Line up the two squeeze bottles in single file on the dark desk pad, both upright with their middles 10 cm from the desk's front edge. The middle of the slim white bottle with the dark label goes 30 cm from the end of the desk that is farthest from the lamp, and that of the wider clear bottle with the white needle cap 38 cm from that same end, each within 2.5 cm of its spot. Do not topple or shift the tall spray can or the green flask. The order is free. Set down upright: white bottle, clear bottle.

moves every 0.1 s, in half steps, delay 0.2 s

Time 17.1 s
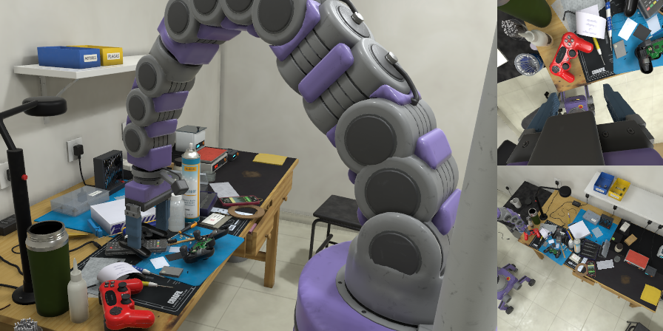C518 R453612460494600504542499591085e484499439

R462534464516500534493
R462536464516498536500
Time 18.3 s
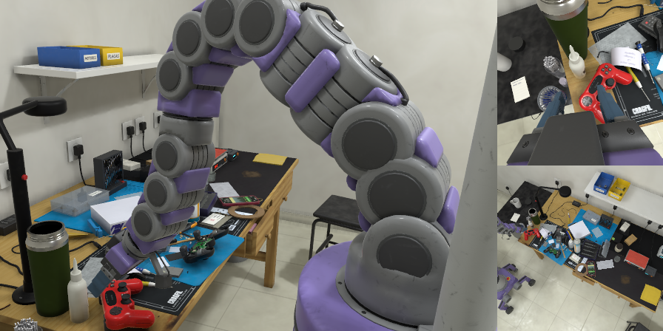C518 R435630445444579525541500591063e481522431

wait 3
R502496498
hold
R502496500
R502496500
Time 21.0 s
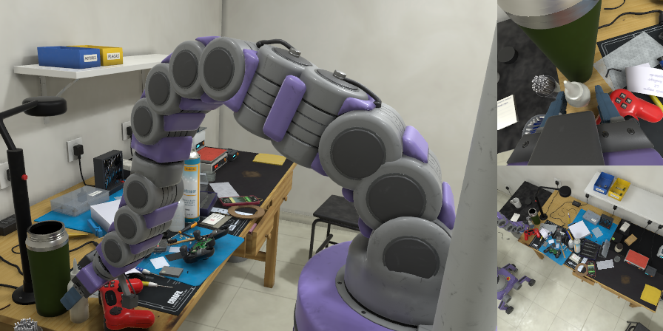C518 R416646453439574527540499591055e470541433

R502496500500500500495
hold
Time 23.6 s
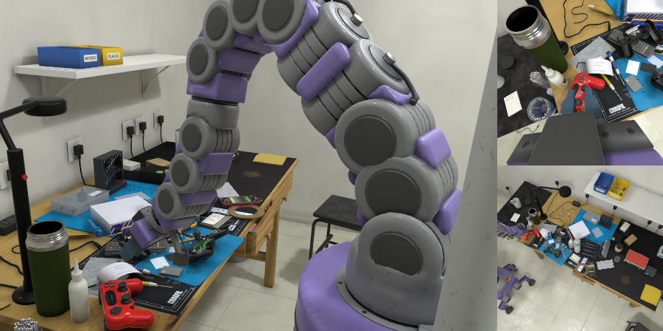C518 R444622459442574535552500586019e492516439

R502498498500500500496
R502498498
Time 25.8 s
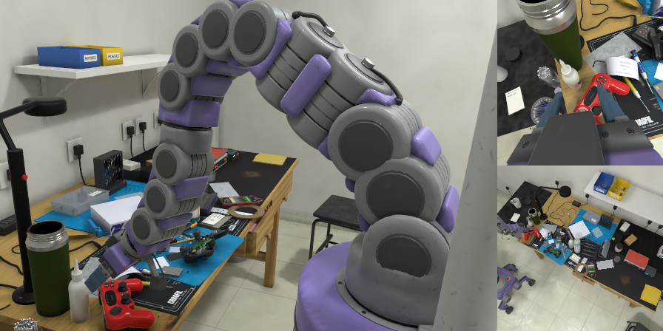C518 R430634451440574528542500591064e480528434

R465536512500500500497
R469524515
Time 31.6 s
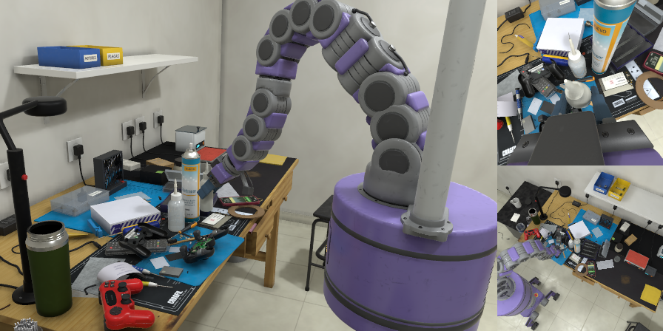C518 R478621560443574535553500585040e527516544

B508436500
B507440500
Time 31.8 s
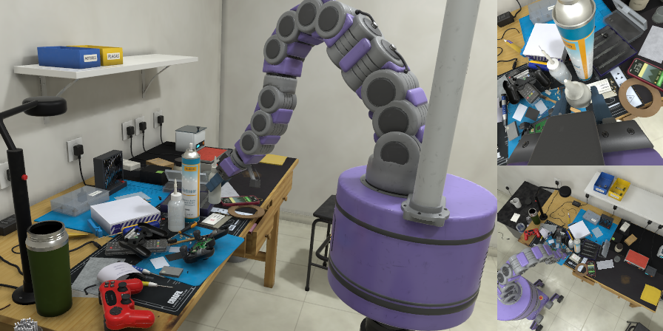C518 R482621571443575535553500585040e530516551

B506443500
B506448500
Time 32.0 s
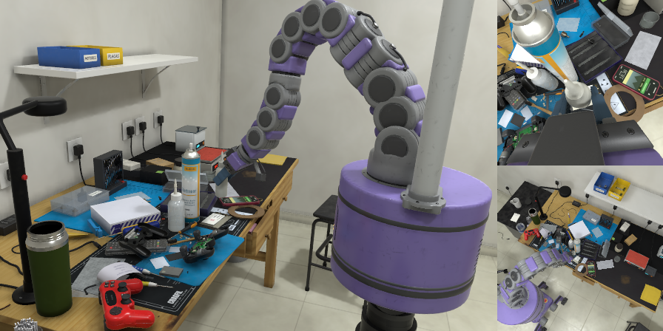C518 R487621588443575535553500585040e536516571

B506453500
B505458500
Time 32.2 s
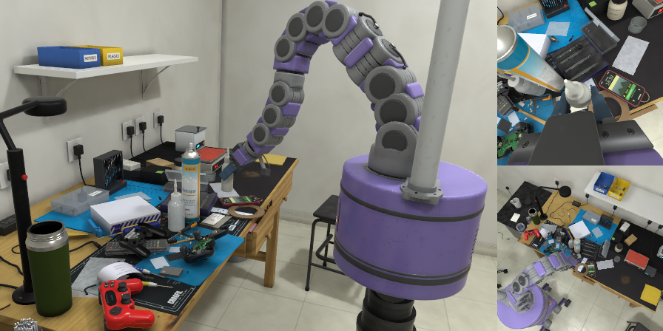C518 R491621600443574535553500585040e539516582

B504463500
B504469500
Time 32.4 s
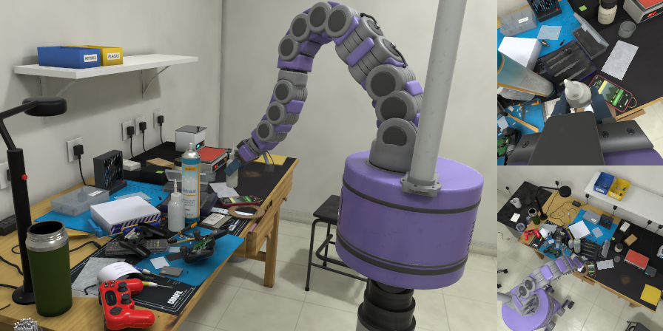C518 R494621608443575535553501585040e541516587

B503475500
B502482500
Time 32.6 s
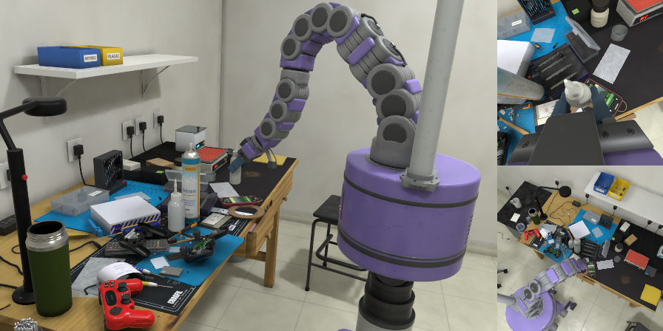C518 R496621615443574535553500585040e543516595

B501488500
hold
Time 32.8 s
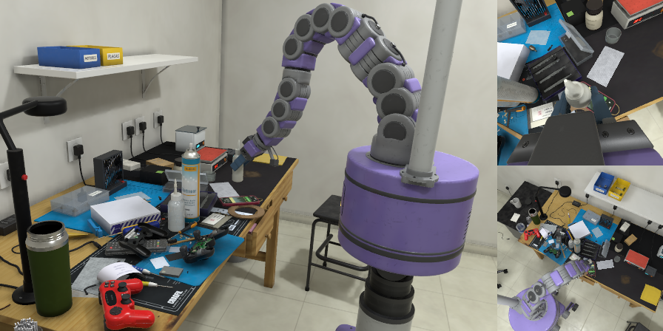C518 R498621621443575535553500585040e545516600

hold
hold
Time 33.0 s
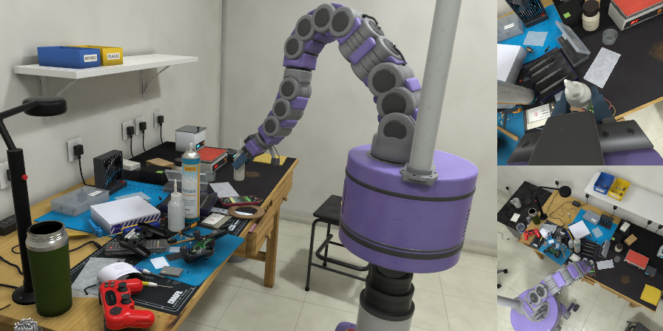C518 R499621624443575535553500585040e546516603

hold
hold
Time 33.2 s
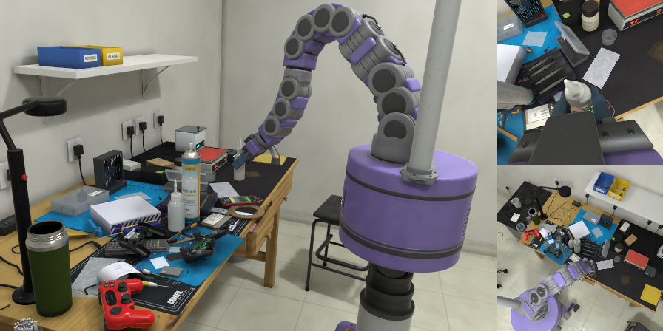C518 R499621624443574535553500585040e546516603

hold
R508498522500506500500
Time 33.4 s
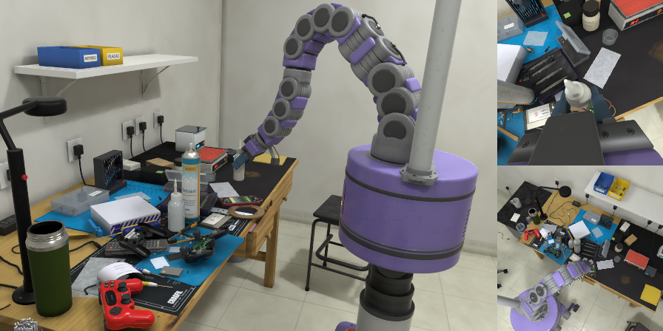C518 R498621623443575535553500585040e546516603

R516498546500512500500
R524498570500520500500
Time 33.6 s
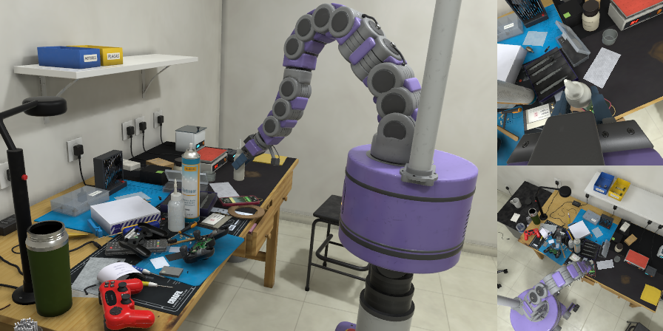C518 R499621624443575535553500585040e547516604

R530498587500524500500
R533498598500528500500
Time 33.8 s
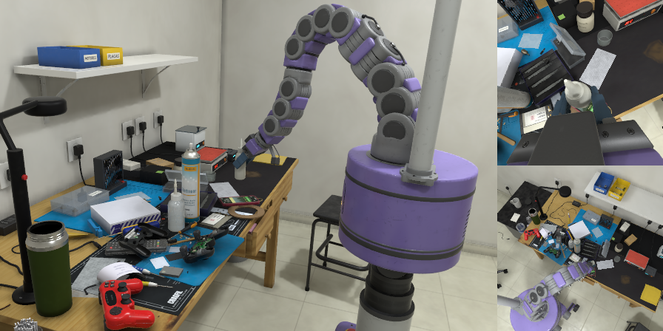C518 R501622630445575538558500582040e549516608

R534498602502528500500
R535498604502528500500
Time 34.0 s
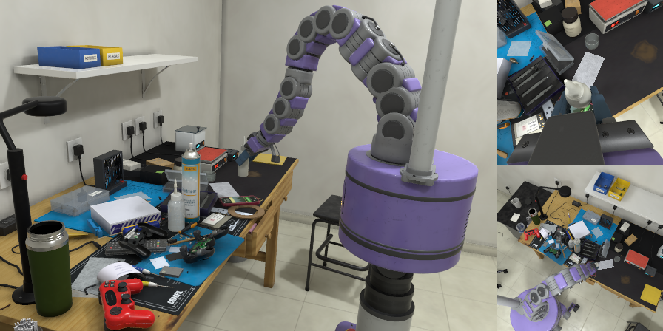C518 R503622638448575542563500577040e550517610

R538500603500530500500
R536502602500530500500
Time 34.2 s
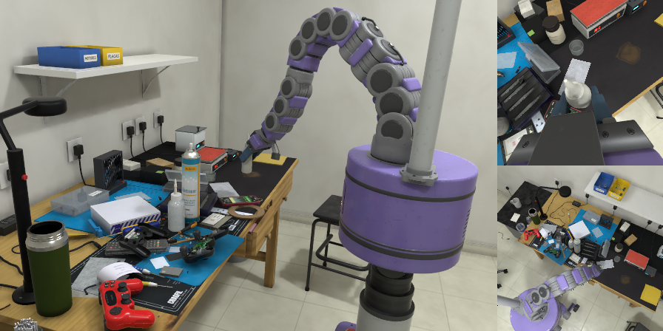C518 R508622652454574548573500569040e553518616

R534502600502528498500
R534502602502528498500
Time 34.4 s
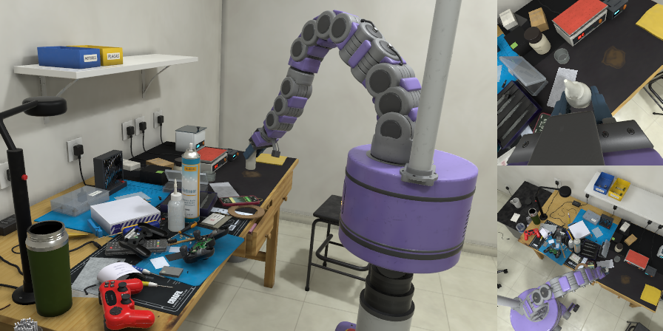C518 R511622661458574552578501562040e553518618

R535508598500526500500
R534512600502524500500
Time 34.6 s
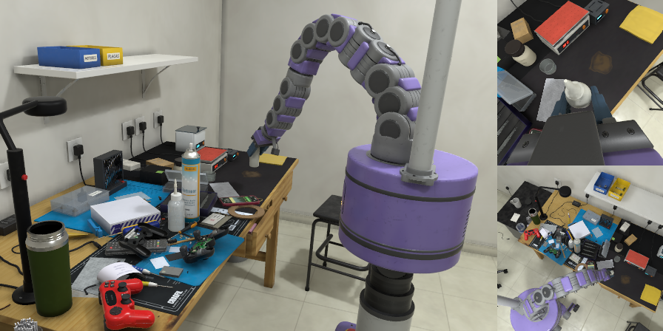C518 R514623673464574556584500554040e553520622

R535518598502524500500
R531524595502522500500
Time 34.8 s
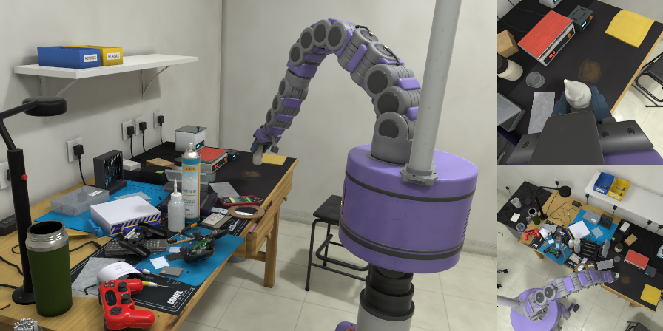C518 R518624684470575559589500545040e553523626

R528530589502518500500
R526536580502514500500
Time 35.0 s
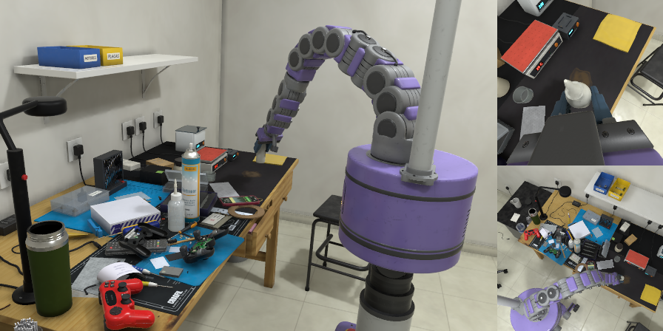C518 R523627698477575562594500535040e553530633

R522546567500512500500
R514554543
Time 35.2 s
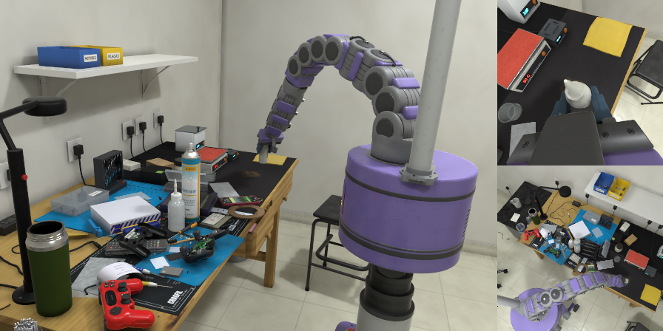C518 R525630706480575564595500530040e553533636

R504552521504502501500
R503544505
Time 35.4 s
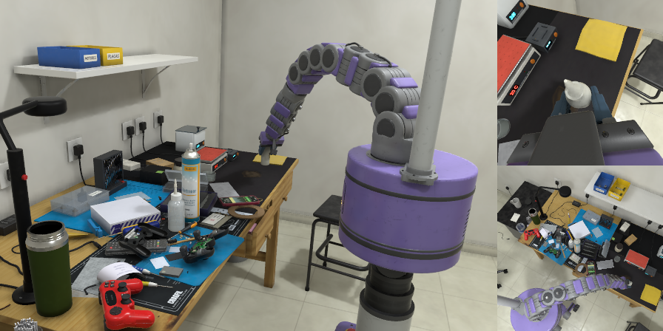C518 R528636714483575564597500526040e555540640

R500528500
R501514494
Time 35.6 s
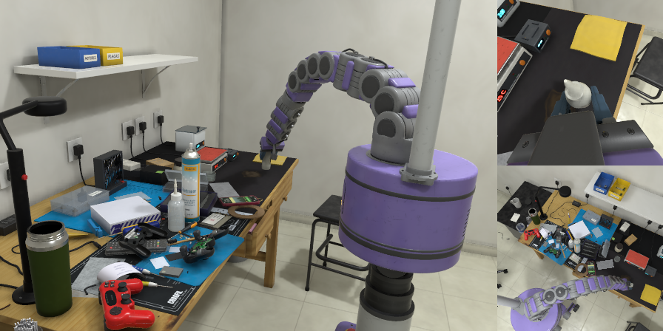C518 R529642717484575564597500524040e555547642

hold
hold
